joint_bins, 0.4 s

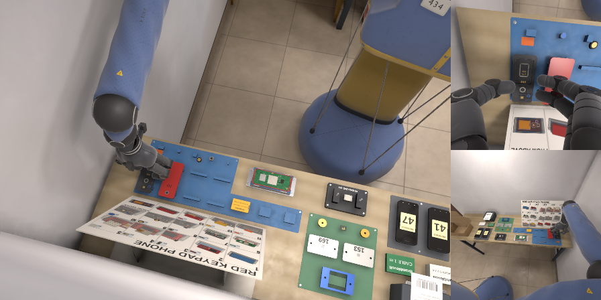R joints 106 56 -119 79 -75 13 8, 824 -601 41, 1 2 -100, -24 97 2, 36, tips 0 -30 158, 15 28 160, -15 28 160. Torso joints 615. Base. Camera 1007 -214 1012, -33 -20 -92, -46 89 -3

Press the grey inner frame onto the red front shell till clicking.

125 127 128 124 128 131 128 60 128 128 128 128 128 128 128 128 128 128 128 128 128
